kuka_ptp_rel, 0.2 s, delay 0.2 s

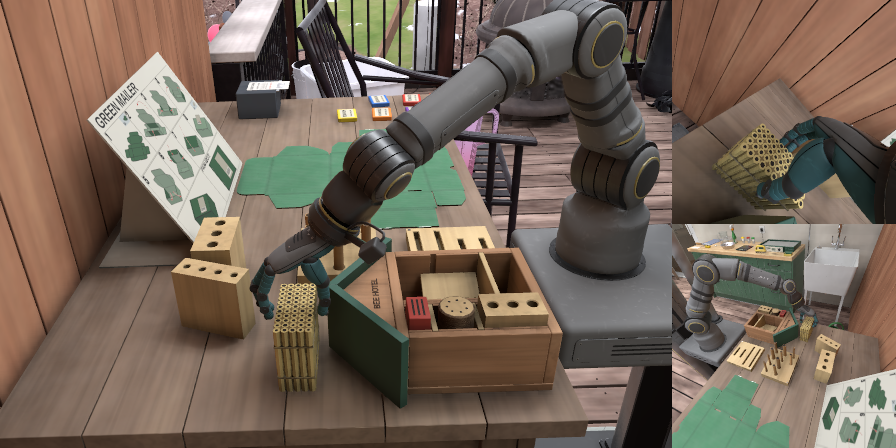R joints -37 26 -7 89 -28 36 51, 544 235 935, 0 -2 -100, 100 -2 0, 55, tips 13 5 105, 18 72 106, 3 73 106. Torso joints 483. Base. Camera 482 853 1400, 1 -87 -49, -100 1 -3

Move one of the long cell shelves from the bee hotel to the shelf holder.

PTP_REL {A1 1.43, A2 -3.41, A3 0.38, A4 1.50, A5 1.13, A6 1.21, A7 -2.65}
GRIP(38.3)
SET_thumb({thumb_x 0.0, thumb_y 8.2, thumb_z 0.0})
SET_index({index_x -0.1, index_y -9.2, index_z 0.0})
SET_middle({middle_x 0.0, middle_y -9.3, middle_z 0.0})
